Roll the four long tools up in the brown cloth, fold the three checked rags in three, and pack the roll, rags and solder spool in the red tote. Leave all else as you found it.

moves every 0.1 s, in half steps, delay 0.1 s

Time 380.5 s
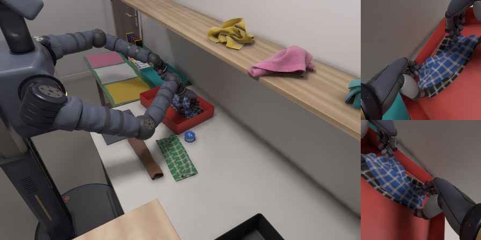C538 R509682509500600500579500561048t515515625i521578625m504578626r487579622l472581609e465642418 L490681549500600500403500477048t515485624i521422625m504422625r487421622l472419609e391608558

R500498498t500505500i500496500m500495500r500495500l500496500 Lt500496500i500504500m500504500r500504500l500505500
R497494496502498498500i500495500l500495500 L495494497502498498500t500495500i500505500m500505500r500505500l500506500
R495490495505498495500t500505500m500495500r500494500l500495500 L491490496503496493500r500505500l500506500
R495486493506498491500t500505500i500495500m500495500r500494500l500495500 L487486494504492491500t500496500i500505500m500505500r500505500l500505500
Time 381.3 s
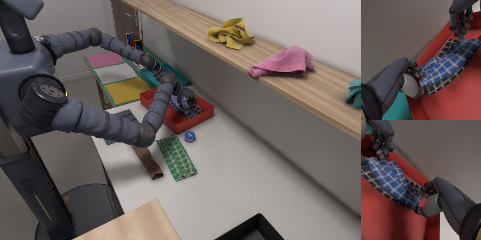C538 R507676507511599508576487564032t515523625i521571625m504570625r487570622l472572609e465646411 L486677547510599506406511469031t515477624i521431625m504431625r487430622l472428609e385608561

R489486486510494486500t501511497i500493499m500496499 L477486486509488484500t500498500i500501500m500501500
R488488488509496484500t499494501i500501500m500501500 L477490488509488484500t501494499i500503499m500502499
R488490488511496484500 L480494490508486486500t500503501i500498501m500499501
R489494486512494486500 L480494490508486486500t500502501m500500501
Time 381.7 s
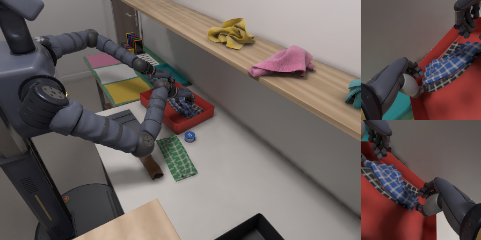C538 R505673504522596516571473565022t516530623i521566625m504568625r487570622l472572609e465650403 L482674545521597515411525462025t515473624i521433625m504432625r488431622l472428609e380610563

R489498486512494486500i500502501e493512463 L479496488509488484500
R487502486511496484500 L481500487511492484500
R487504486511498484500 L481502487511494484500
R487506486512500486500 L480506490511496484500
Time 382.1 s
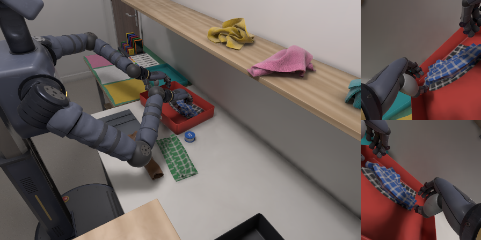C538 R503673502532591525564459565029t515525624i521569626m504569625r487570622l472572609e463653395 L478673542531592524418539457029t515476625i521431626m504431626r488431622l472428609e378614563

R489506486514500485500 L480508490513500483500
R490508488512500486500 L482510489513500483500
R488512488510500486500 L486510490512500486500
R490512490510502488500 L488512492510500488500
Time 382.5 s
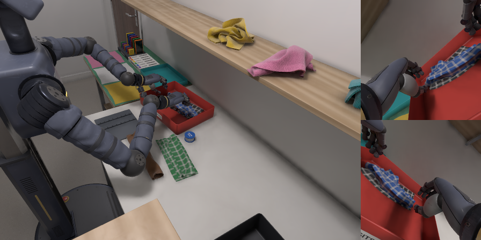C538 R501674499542584533559446560029t515525624i521569626m504569625r487570622l472572609e458659389 L474674540542585533425553461029t515476625i521431626m504431626r488431622l472428609e375620563

R492510491508500490500 L489512494508500490500
R495508495505500493500 L491510496507500493500e500508498
R497506494503500495500 L493506497505500495500
hold
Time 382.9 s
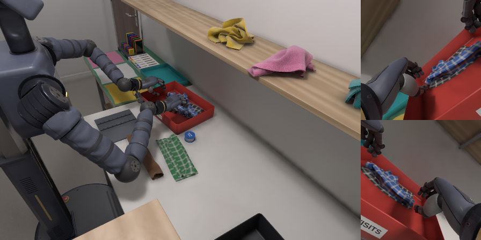C538 R499676498548579537556440557029t515525624i521569626m504569625r487570622l472572609e453663385 L472676540548579537429560464029t515476625i521431626m504431626r488431622l472428609e374624562

L500502498
hold
hold
R501500504500500502500t500502500i500497499m500498500r500497500l500497500 L503500504498500500500t500499500i500501500l500501500
R503500507499500504500t501506499i500495499m500499500 L507500507
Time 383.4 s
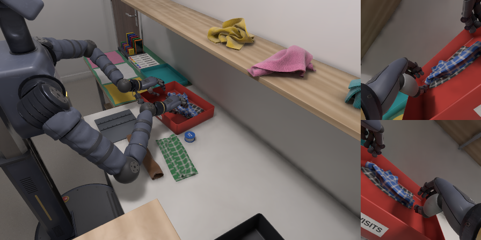C538 R499676497548579538555439557029t515525624i521569626m504569625r487570622l472572609e453663385 L472677539548579538429561464029t515476625i521431626m504431626r488431622l472428609e374624562

R506500509495500507500t500502500i500498500m500498500 L512500512496502503500
R508500511494500509500t501507499i500497500 L517500513494502503500
R508502513494500509500t500498500i500501500m500501500 L519502517493502503500
R509502515494500511500t500506499i500496499m500498500 L521504516493502503500
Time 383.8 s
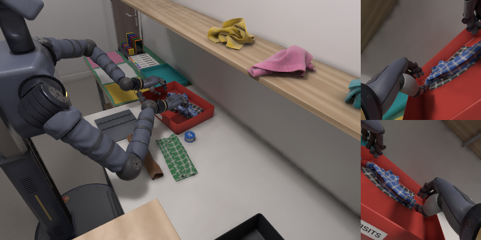C538 R500676499544582536558443558023t515529624i521566625m504567625r487567622l472569609e455662388 L474677541548581535428559463028t515475625i521432626m504431626r488431622l472429609e374623562

R509502515492500512500t499497501i500501500m500499500 L519506517493502503500
R511504514492502512500e520480521 L519508515493502503500
R510506512492500512500 L519508515493502505500
R510506512492500512500 L519508513491502506500
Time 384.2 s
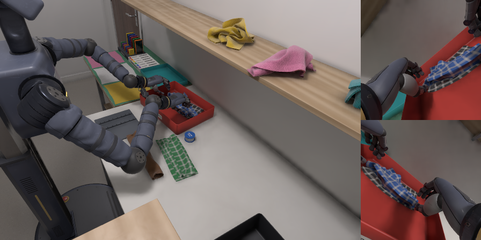C538 R502677502537588531563452561021t515529624i521565625m504566625r487567622l472569609e458658392 L479678545546584530426554461028t515475625i521432626m504431626r488431622l472429609e375622562

R510506512494500511500 L517508513491502504500e508490500
R510506512494500511500 L516510511493502503500
R510510510494500511500 L514516510
R510512510494500509500 L514518508
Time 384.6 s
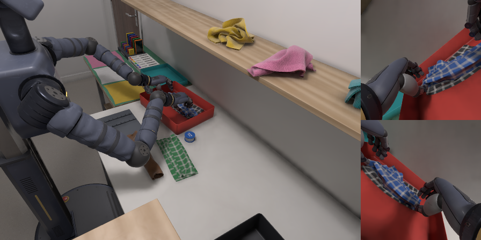C538 R504679505529592526567461564023t515528624i521566625m504566625r487567622l472569609e461655397 L483681547543587523423549459028t515475625i521432626m504431626r488431622l472429609e377620562

R510520508 L511520506
R508526509 L509520504
R505526505 L507518503
R505520503 L506514501
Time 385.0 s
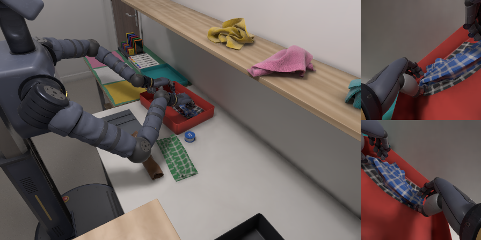C538 R506684507525594523568466565023t515528624i521566625m504566625r487567622l472569609e462654400 L485685549543587523423548459028t515475625i521432626m504431626r488431622l472429609e379623561

R504516501 L504510501
R502512502 L502508502
hold
R500502500
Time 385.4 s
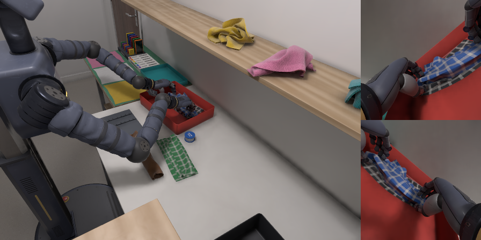C538 R507687508525594523568466565023t515528624i521566625m504566625r487567622l472569609e461655401 L487688549543587523423549459028t515475625i521432626m504431626r488431622l472429609e380624560

hold
R500500500500500502500
hold
hold
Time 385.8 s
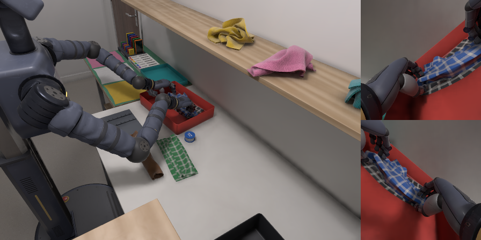C538 R507688508524594523569466565023t515528624i521566625m504566625r487567622l472569609e461655401 L487688549543587523423549459028t515475625i521432626m504431626r488431622l472429609e380625560

Rt500505500i500497500m500496500r500495500l500495500 Lt500495500i500506500m500505500r500504500l500504500
Ri500496500r500494500 Lt500494500m500506500r500505500l500505500
Rt500505500m500496500r500494500l501495500 L500500500i500507500m500506500r500505500l500505500
R500500500t500505500i500496500m500495500r500494500l501494500 Lt500495499i500507499m500507499r500505500l500505500
Rt500505500i500496500r500494500 Lt500495500i500507500m500506500r500505500l500505500
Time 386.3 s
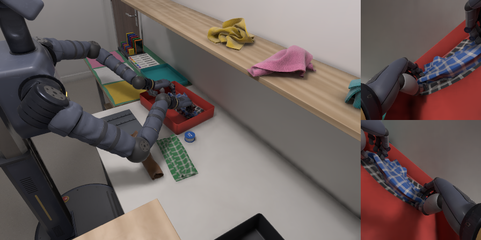C538 R507688508524594523569466565015t515532624i521562625m504562625r487561622l472564609e461655401 L486688549543587523423549459017t515470625i521437626m504437626r488435622l472434609e380625560

Rt500505500i500496500m500495500r500494500l500495500 Li500506500m500506500r500505500l501505500
Rt500505500i500496500m500495500r500494499l500495500 Lt500497500i500505500m500505500r500505500l501505500
Rt500505500i500496500m500495500r500494499l500495500 Lt500495500i500507500m500506500r500505500l500505500
Rt500505500i500496500m500495500r500494500l500495500 Lt500495500i500506500m500506500r500505500l500505500
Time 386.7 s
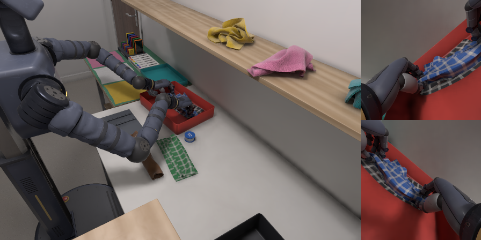C538 R507688508524594523569466565005t515538625i521558625m504557625r487554622l472558609e461655401 L487688549543587523423549459005t515465625i521445626m504444626r487441622l473440609e380625560

Rt500506500i500495500m500495500r500495500l500495500 Lt500495500i500506499m500506500r500505500l500505500
Rt500507500i500495500m500495500l500495500 Lt500494499i500506498m500506499r500506500l500505500
Ri500494499m500494499l500496500 Lt500492499r500506500l500505500
Rt500503499i500493499m500493499 Lt501489497i500506498m500503498r500506500l500505500
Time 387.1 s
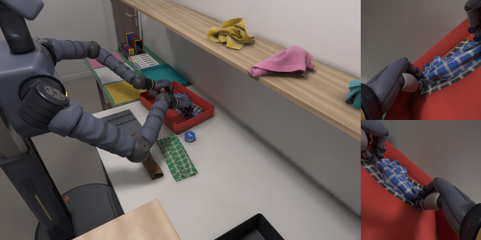C538 R507688508524594523569466565000t515540626i521555626m504553627r487548622l472552610e461655401 L487688549543587523423549459000t515463625i521449626m504450626r487447622l472446609e380625560

Rt500505498m500496498 Lt503476491i498513495m501507496
Rt501522493i499490496m501494496 Lt505464482i497520491m501511494
Rt503536486i498484493m501491495 Lt505462480i497522490m501512494
Rt505545479i498479490m502488494 Lt506462480
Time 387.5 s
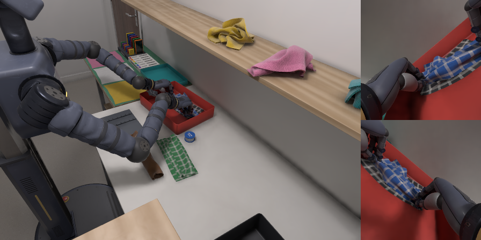C538 R507688508524594523568466565000t515538626i521552626m503551626r487547621l472549609e461655401 L487688549543587523423549459000t514462625i520450626m503450626r487453622l472451609e380625560

R500502500 L500502500t505462480i497522489
Rt506542479m501487493 Lm503511494
Lt505462480
Rt504541479
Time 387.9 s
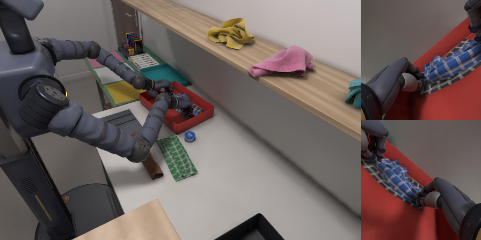C538 R507688508524594523569466564000t516542626i521555627m508553627r487547621l472549609e461655402 L486688549543587523423549459000t514461625i522449626m503451626r487453622l472451609e380625559

R500502500 L500502500
L502502502
hold
L500500500
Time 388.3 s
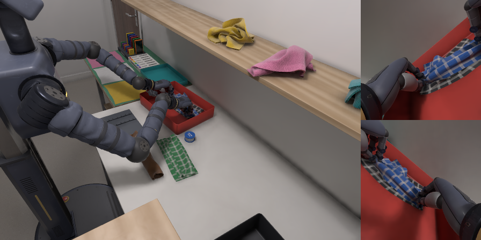C538 R507688508524594524568466565000t514543625i521554627m503552627r487547621l472549609e460655402 L487688549543587523423549459000t515461625i522450626m508451626r487453622l472451609e380625559

hold
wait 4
R502490500502500498500 L500488500
R502476500 L498476500e499482506
R502466498504500497500 L498466498500498500500e500478508
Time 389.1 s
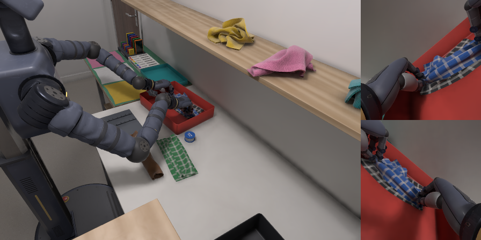C538 R507687508525594524568465564000t514543625i521554627m503552627r487547621l472549609e461655401 L487688549543587523423549459000t515461625i522450626m508451626r487453622l472451609e380625560

R502462498505500495500 L496462499500496500500e498478509
R502460500505500495500 L495462497500496500500
R502458500505498495500 L496460499500496498500
R502460500505498493500 L494462499502498498500
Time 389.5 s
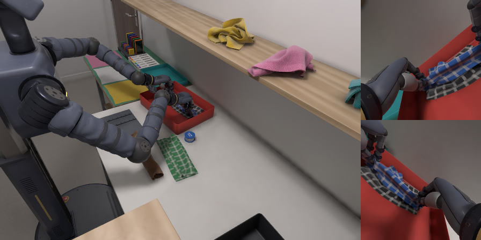C538 R508679508528592527567461563000t514544625i521554627m503552627r487547621l472549609e462654400 L486680549543587524424549457000t515461625i522450626m508451626r487453622l472451609e379620561

R504462499505498493500 L493460497502498498500
R506466499505498495500e513488492 L493462497502498498500
R504468499505496495500 L493468497502498498500
R502476500 L496476499
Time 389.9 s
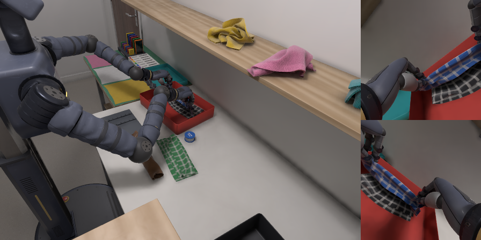C538 R509671508531590531564456563000t514544625i521555627m503552627r487547621l472549609e464652399 L485671549544586525426551457000t515461625i522450626m508451626r487453622l472451609e377617563

R502482500504500497500 L498484498500498500500
R502490500 L498492500
hold
hold
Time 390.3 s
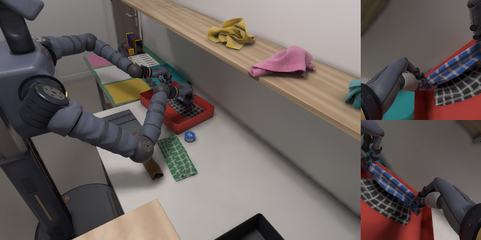C538 R509667508533588533563453562000t514544625i521554627m503552627r487547621l472549609e465651398 L484667548544586526426551456000t515461625i522450626m508451626r487453622l472451609e377616563

hold
hold
hold
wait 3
R494502491498498500500 L493502493498500502500
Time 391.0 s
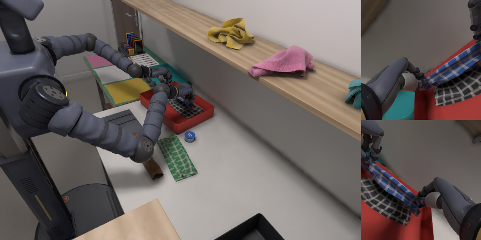C538 R509667508533588533563453562000t514544625i521555627m503552627r487547621l472549609e465651398 L484667548544586526426551456000t515461625i522450626m508451626r487453622l472451609e377616563

R487504484496498503500 L485504486497500505500e498492502
R480508479495500505500 L480504479495500507500e498490502
R477510476495500505500 L478508478496500509500
R477510474495500505500 L477510476496500509500
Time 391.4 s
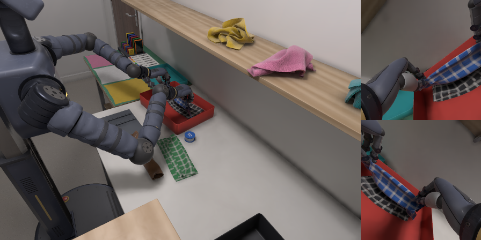C538 R507668505531590531563456564000t514544625i521555627m503552627r487547621l472549609e465651396 L481668545541588524425548455000t515461625i522449626m508451626r487453622l472451609e376614564

R479512475495500505500 L479512475494500511500
R481514475493500507500 L481512475494500511500
R481514475493500507500 L481512475494500509500
R485514476491500508500 L483514475494500511500
